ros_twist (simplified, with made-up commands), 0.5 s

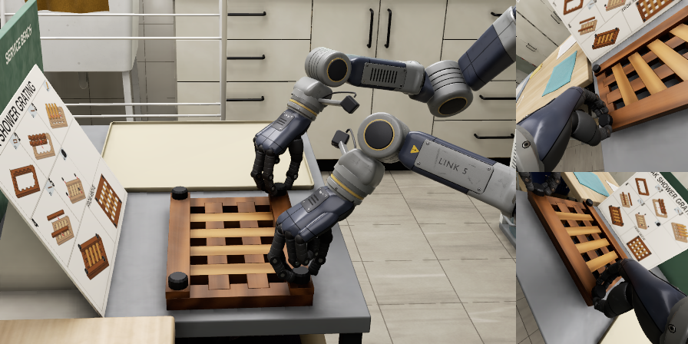R 606 -150 932, 0 0 -100, 87 49 -1, 23, tips 15 28 124, 23 66 125, 6 66 125, -10 40 59, -21 40 54. L 605 153 934, -1 1 -100, -98 -18 1, 23, tips 16 -27 124, 24 -65 125, 6 -66 125, -10 -40 60, -21 -40 55. Base. Camera 758 1162 1545, -8 -91 -41, -100 8 2

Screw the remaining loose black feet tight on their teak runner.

right_twist: {linear: {x: 0.000, y: 0.000, z: 0.001}, angular: {x: -0.01, y: -0.01, z: -1.74}}
right_gripper: {position: 0.008}
right_thumb: {thumb_x: 0.000, thumb_y: 0.000, thumb_z: 0.000}
right_index: {index_x: 0.000, index_y: 0.000, index_z: 0.000}
right_middle: {middle_x: 0.000, middle_y: 0.000, middle_z: 0.000}
right_ring: {ring_x: 0.000, ring_y: 0.003, ring_z: -0.005}
right_little: {little_x: -0.001, little_y: 0.003, little_z: -0.004}
left_twist: {linear: {x: 0.000, y: 0.000, z: 0.000}, angular: {x: -0.01, y: 0.00, z: -1.78}}
left_gripper: {position: 0.008}
left_thumb: {thumb_x: -0.001, thumb_y: -0.003, thumb_z: -0.001}
left_index: {index_x: 0.000, index_y: 0.000, index_z: 0.000}
left_middle: {middle_x: 0.000, middle_y: 0.000, middle_z: 0.000}
left_ring: {ring_x: -0.002, ring_y: -0.002, ring_z: -0.004}
left_little: {little_x: -0.001, little_y: -0.002, little_z: -0.005}
cmd_vel: {linear: {x: 0.000, y: 0.000}, angular: {z: 0.000}}
